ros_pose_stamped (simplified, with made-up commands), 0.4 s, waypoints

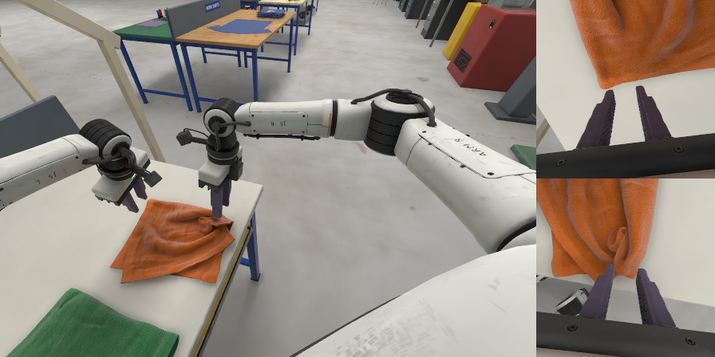R 518 -62 890, -2 18 -98, 74 -65 -13, 33. L 637 145 882, 28 16 -94, -79 60 -13, 32. Base. Head -24 46. Camera 144 -33 1362, 64 -29 -72, -41 -91 0
right_pose: {position: {x: 0.5177, y: -0.0623, z: 0.8896}, orientation: {x: -0.909, y: -0.407, z: -0.029, w: 0.087}}
right_gripper: {position: 0.0330}
left_pose: {position: {x: 0.6369, y: 0.1447, z: 0.8817}, orientation: {x: -0.447, y: 0.879, z: 0.008, w: 0.166}}
left_gripper: {position: 0.0320}
base: {forward: 0.0000, left: 0.0000, turn_left: 0.000}
head: {pan: -0.422, tilt: 0.798}

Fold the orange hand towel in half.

right_pose: {position: {x: 0.5074, y: -0.0563, z: 0.8956}, orientation: {x: -0.911, y: -0.408, z: -0.024, w: 0.060}}
right_gripper: {position: 0.0329}
left_pose: {position: {x: 0.5839, y: 0.1718, z: 0.8823}, orientation: {x: -0.484, y: 0.867, z: 0.008, w: 0.116}}
left_gripper: {position: 0.0321}
